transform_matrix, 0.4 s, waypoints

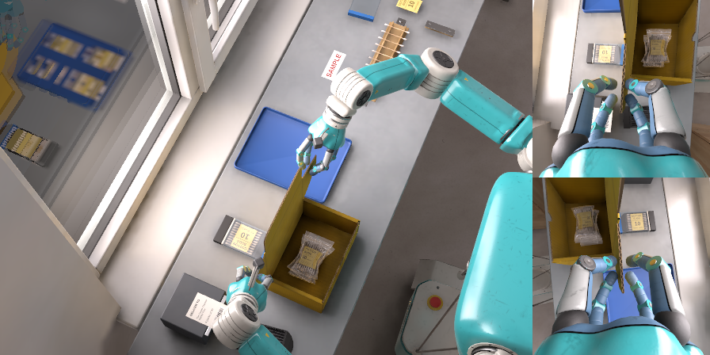R 584 -45 190, 20 59 -78, 63 -69 -36, 21, tips 0 -18 123, 18 0 123, 0 17 123, -17 0 123. L 607 253 192, 12 -61 -78, -74 -58 34, 20, tips 0 16 123, 17 0 123, 0 -17 123, -17 0 123. Base. Camera 369 661 1808, 17 -36 -92, -93 -36 -3
right matrix: 0.747 0.632 0.204 0.584 0.420 -0.687 0.592 -0.045 0.515 -0.357 -0.779 0.190; gripper: 0.021; thumb: 0.000 -0.018 0.123; index: 0.018 0.000 0.123; middle: 0.000 0.017 0.123; ring: -0.017 0.000 0.123
left matrix: 0.666 -0.736 0.121 0.607 -0.534 -0.584 -0.612 0.253 0.521 0.343 -0.781 0.192; gripper: 0.020; thumb: 0.000 0.016 0.123; index: 0.017 0.000 0.123; middle: 0.000 -0.017 0.123; ring: -0.017 0.000 0.123
base: 0.000 0.000 0.000

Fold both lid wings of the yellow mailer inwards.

right matrix: 0.747 0.633 0.205 0.584 0.420 -0.687 0.593 -0.043 0.516 -0.356 -0.779 0.187; gripper: 0.008; thumb: 0.000 -0.011 0.123; index: 0.012 0.000 0.123; middle: 0.000 0.009 0.122; ring: -0.008 0.000 0.123
left matrix: 0.666 -0.736 0.121 0.607 -0.533 -0.583 -0.613 0.249 0.522 0.344 -0.781 0.189; gripper: 0.005; thumb: 0.000 0.007 0.124; index: 0.010 0.000 0.123; middle: 0.000 -0.010 0.123; ring: -0.010 0.000 0.123
